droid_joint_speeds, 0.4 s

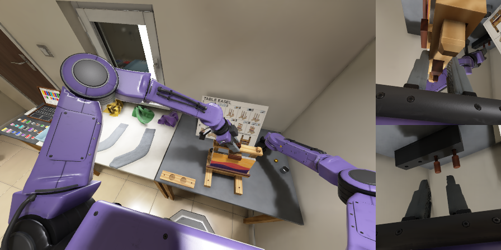R joints 80 39 58 61 21 45 -89, 708 -418 104, 67 -38 -64, 49 87 0, 28. L joints 124 11 51 101 -17 -27 -41, 449 -118 310, 1 -64 -77, 100 1 1, 31. Torso joints 815. Base. Camera 124 18 787, 63 15 -76, 23 -97 0

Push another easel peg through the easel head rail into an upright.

[-0.21, -0.28, 0.05, -0.62, 0.32, -0.29, -0.18, 0.70, 0.00, 0.00, 0.00, 0.00, 0.00, 0.00, 0.00, 1.00, 0.000, 0.000, 0.000, 0.000]
